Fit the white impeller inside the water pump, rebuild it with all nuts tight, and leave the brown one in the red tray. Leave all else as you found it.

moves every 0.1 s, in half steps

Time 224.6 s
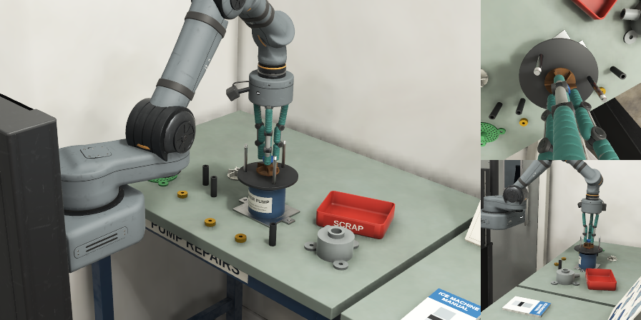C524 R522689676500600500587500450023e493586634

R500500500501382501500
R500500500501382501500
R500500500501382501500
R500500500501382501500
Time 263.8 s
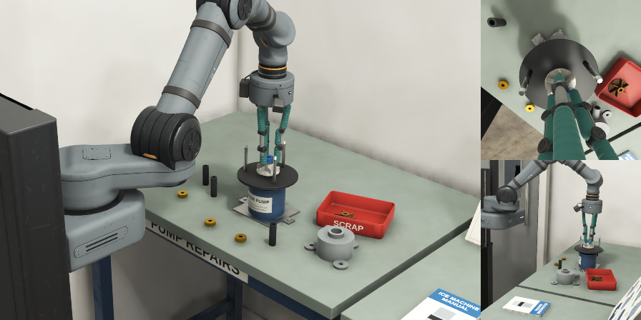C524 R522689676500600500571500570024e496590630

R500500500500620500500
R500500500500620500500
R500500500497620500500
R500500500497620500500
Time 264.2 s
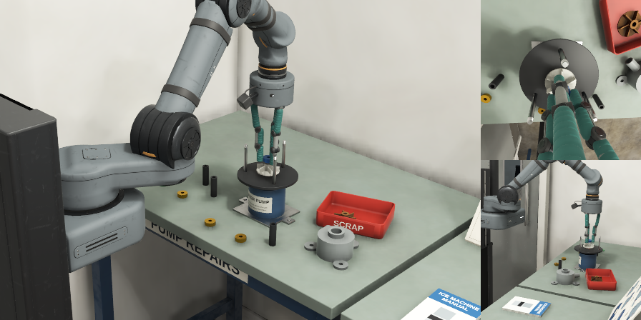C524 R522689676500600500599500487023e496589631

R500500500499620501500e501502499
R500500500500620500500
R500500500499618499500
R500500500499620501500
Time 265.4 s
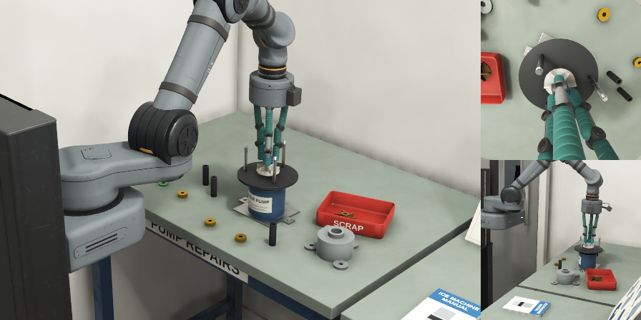C524 R522689676500600500405500469023e495587633

R501500501499618499500
R501500501497612500500
R500500500497568500500
R500500500499524499500
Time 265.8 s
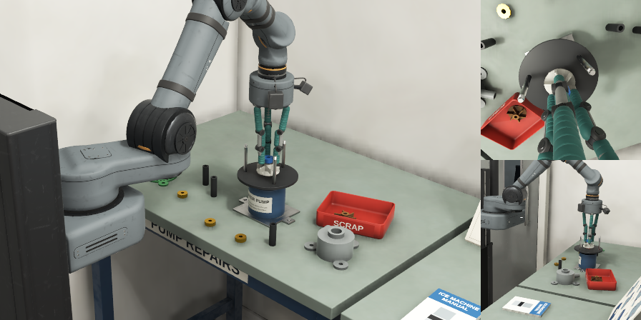C524 R522690676500600501409500541023e494586633

hold
hold
R500500500500500500511
R500500500500492500500
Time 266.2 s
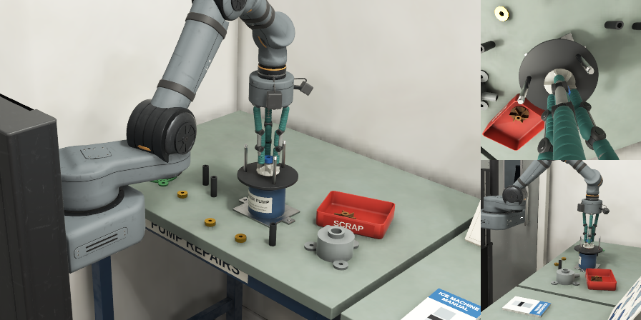C524 R522690676500600501410500543024e494586633

R500500500500450500500
R500500500500404500500
R501500499500384500500
R501500499500380500500
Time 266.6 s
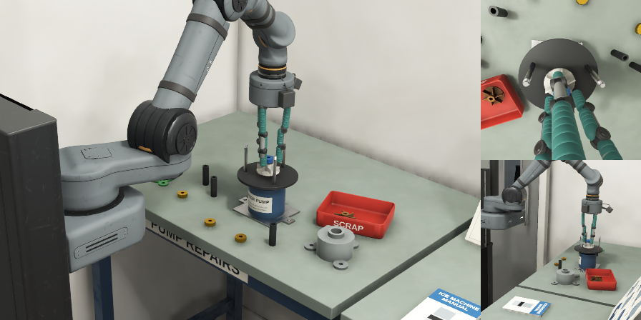C524 R522689676500600500401500485034e494587633

R500500500500380500500
R499500501500380500500e504508490
R500500500501382501500
R501500499501382501500
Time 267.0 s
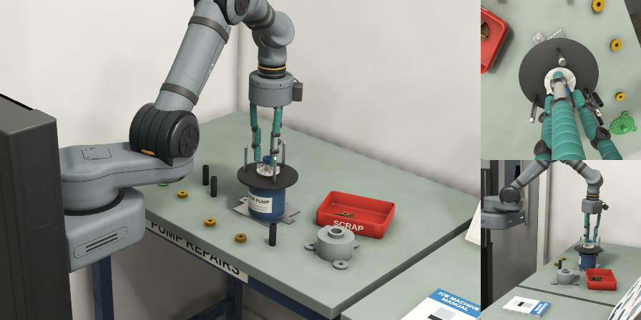C524 R522689676500600500450500414034e495588632

R500500500501380501500
R499500501500382500500
R500500500500382500500
R500500500501382501500
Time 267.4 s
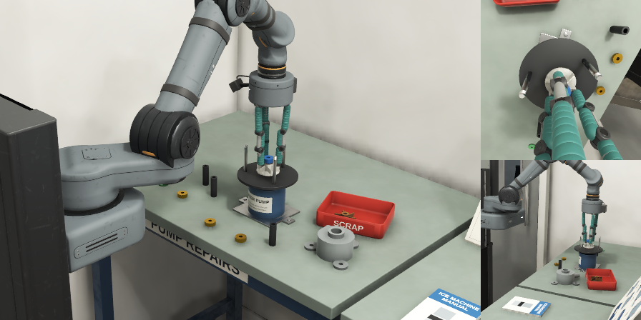C524 R522689676500600500537500407034e495589631

R501500499501382501500
R500500500501380501500
R500500500500382500500
R500500500500380500500
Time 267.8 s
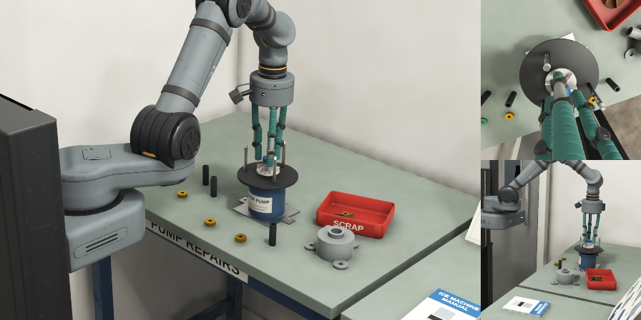C524 R522689676500600500596500471034e496589631

R500500500501380501500
R500500500501380501500
R500500500501380499500
R500500500501382499500
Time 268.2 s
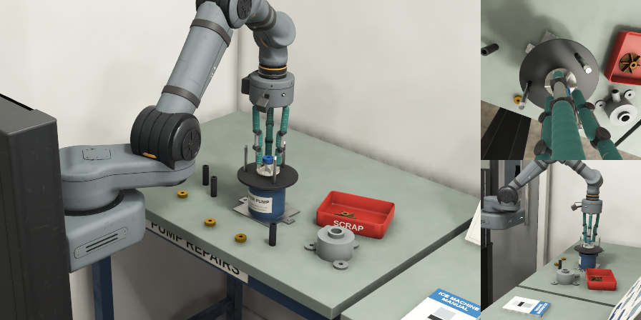C524 R522689676500600500582500557034e496589630

R500500500500382500500
R500500500500382500500
R500500500500382500500
R500500500500390500482
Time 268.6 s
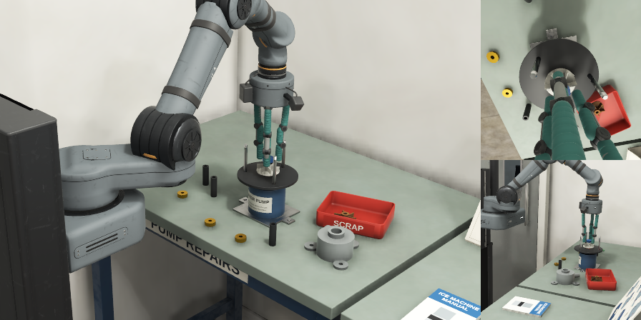C524 R522689676500600500507500600034e496590630

R500500500500430500500e503508494
R500502500500484500500
R501500499500548500500
R500500500500596500500
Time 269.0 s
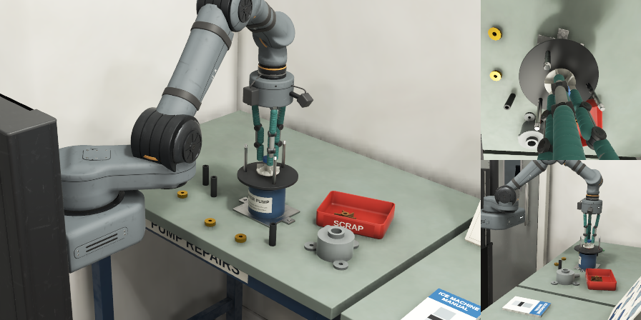C524 R522689676500600500492500600024e496591630

R500500500500616500500
R500500500499618501500
R500500500499618501490
R500500500500618500500
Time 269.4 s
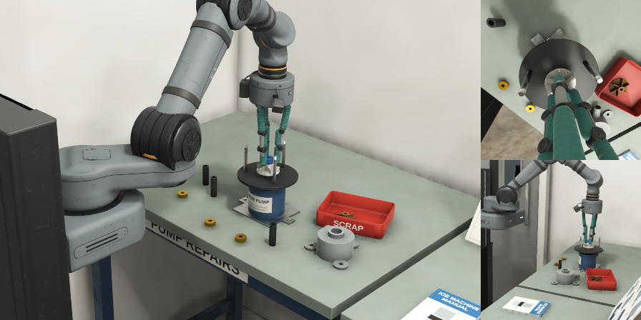C524 R522690676500600500572500569024e496590630

R500500500500618500500
R500500500500618500500
R499500501500620500500
R499500501499618501500
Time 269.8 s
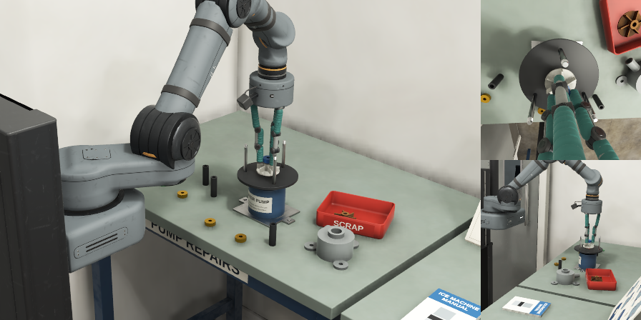C524 R522690675500600500599500488023e496589631

R500500500499620501500e501502501
R500500500497620500500
R501500501497618500500
R501500501500620500500
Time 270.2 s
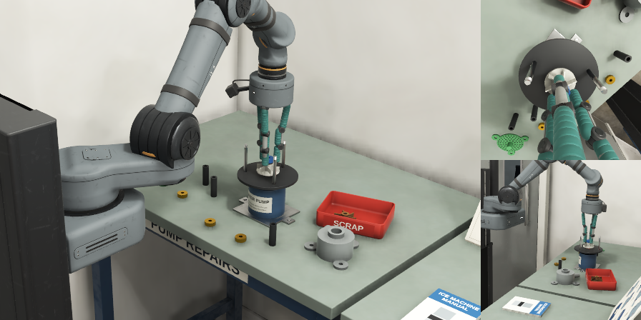C524 R522690675500600500552500414023e495589631

R501500501500620500500
R501500501499620499500
R501500501499618499500
R501500501499618499500e500500500
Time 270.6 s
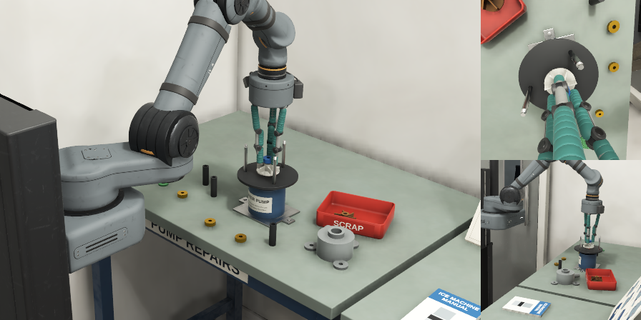C524 R522690676500600500465500406023e495588632

R501500501499618499500
R501500501500618500500
R501500501500618500500
R503500500497620500500
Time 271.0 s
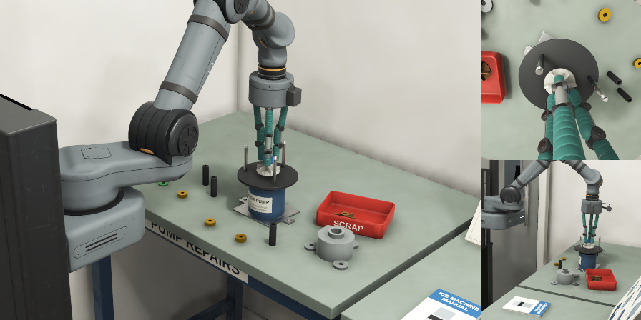C524 R522690676500600501405500468023e495587632

R501500499497620500500
R501500499499610501500
R501500499500570500500
hold
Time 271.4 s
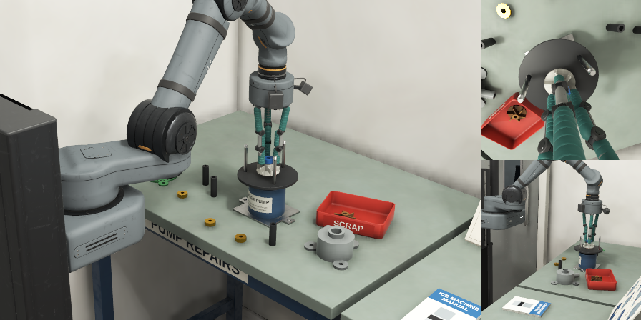C524 R522690676500600501409500541023e494586633

R500500500500504500500
hold
hold
R501500499499500501511
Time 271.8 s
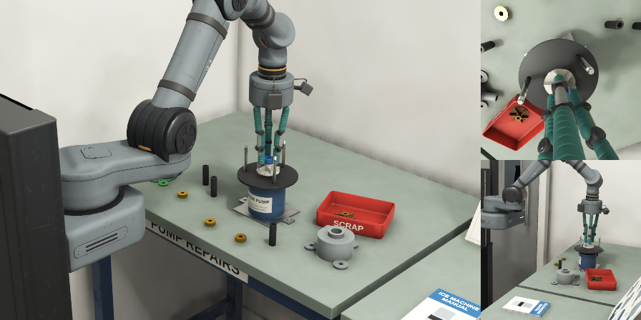C524 R522690676500600501410500543023e494586633

R501500499499490501500
R500500500500448500500
R500500500501406499500
R500500500501386499500
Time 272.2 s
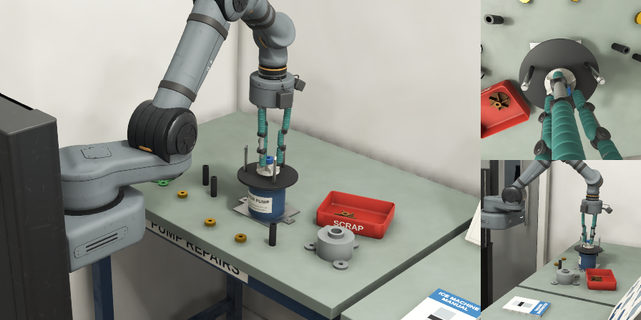C524 R522690676500600500400500496034e494587633

R500500500500380500500
R500500500500380500500
R500500500501380501500e505508491
R500500500501382501500
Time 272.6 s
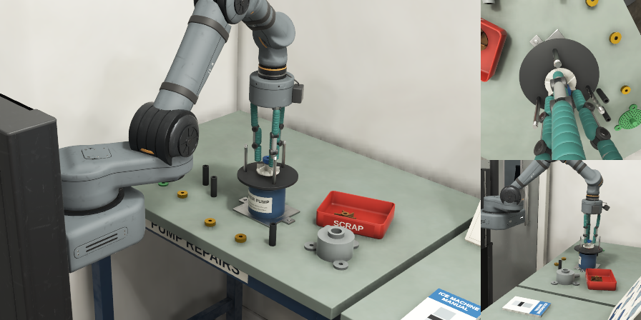C524 R522690676500600500440500420034e495588632

R499500499500380500500
R499500501500380500500
R499500501501382501500
R500500500501382501500
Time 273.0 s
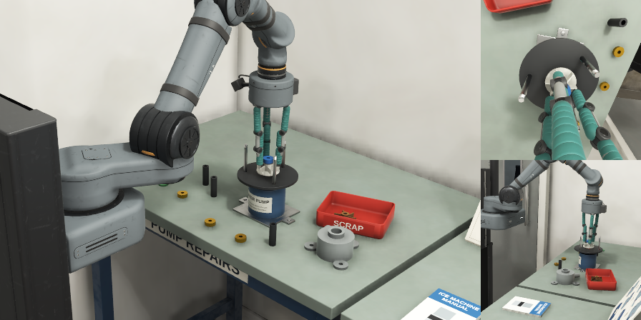C524 R522690676500600500526500403034e495588632

R501500499500382500500
R500500500500380500500
R500500500500380500500
R500500500501382501500
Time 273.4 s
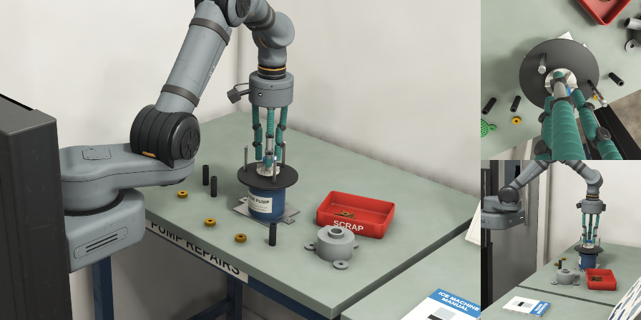C524 R522690676500600500592500460034e495589631

R500500500501380501500
R500500500500380500500
R500500500500382500500
R500500500500380500500
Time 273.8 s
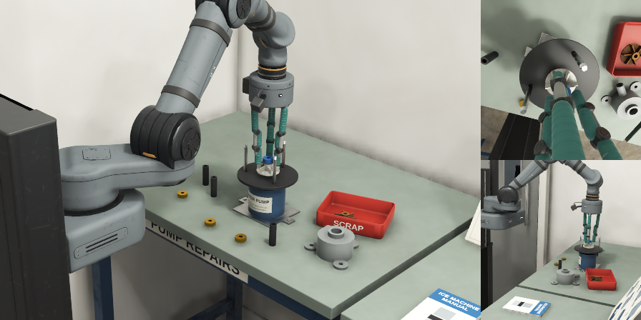C524 R522690676500600500588500547034e496589631

R500500500500380500500
R500500500500382500500e503508494
R500500500501382501500
R501500499501382501500
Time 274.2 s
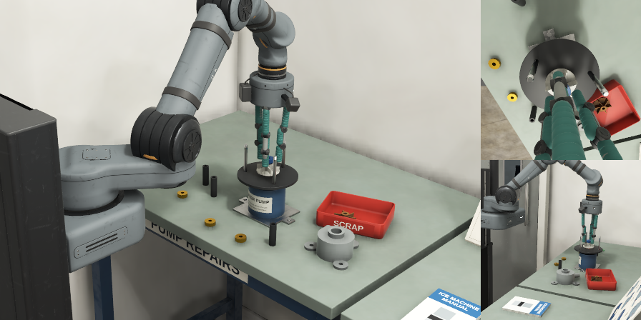C524 R522690675500600500518500598034e496590630

R501500501501390501482
R499502501500430500500
R500500500500484500500
R500500500500546500500
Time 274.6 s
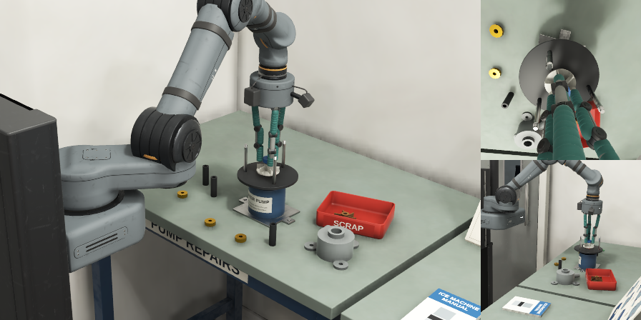C524 R522690676500600500483500599025e496591630

R500500500500596500500
R500500500499616499500
R500500500499618499500
R500500500499620499490
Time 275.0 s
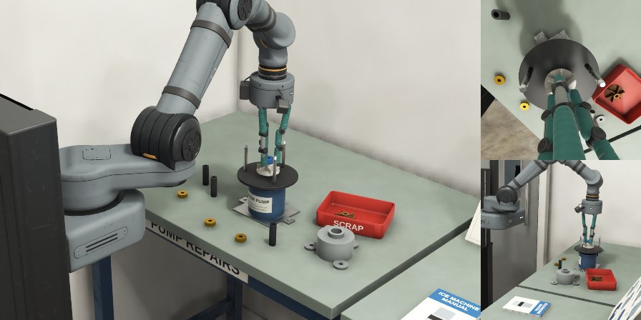C524 R522690676500600500564500577024e496590630

R500500500500620500500
R499500501500618500500e500502500
R499500501499618501500
R499500501500618500500
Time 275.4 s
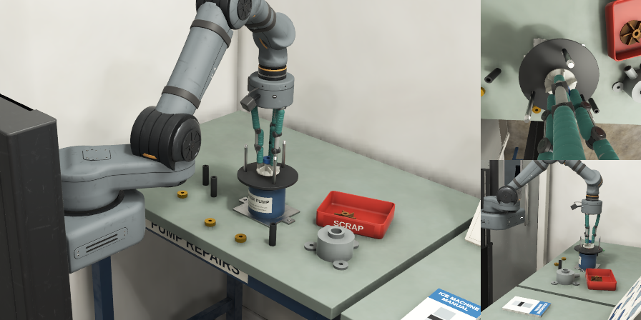C524 R522690675500600500600500498023e496590630

R499500501500620500500
R501500501499618501500
R501500501499618501500
R501500501497620500500
